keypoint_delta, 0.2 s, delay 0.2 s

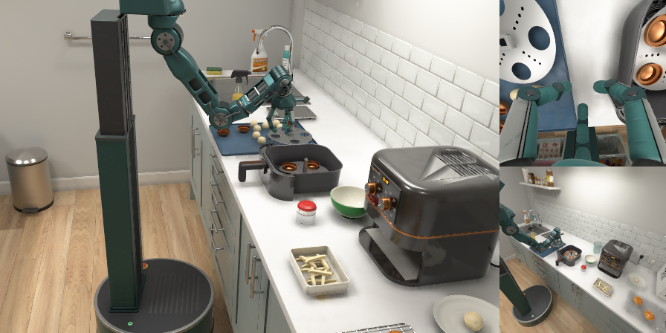R 166 753 1885, 2 100 -1, -37 0 -93, 39, tips 0 -28 152, 24 14 152, -24 14 152. Base. Camera 878, 2 44 90, 100 -5 0

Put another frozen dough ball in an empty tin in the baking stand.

R450522586490499501501500506t500500501i500500500m499500499 B500500500
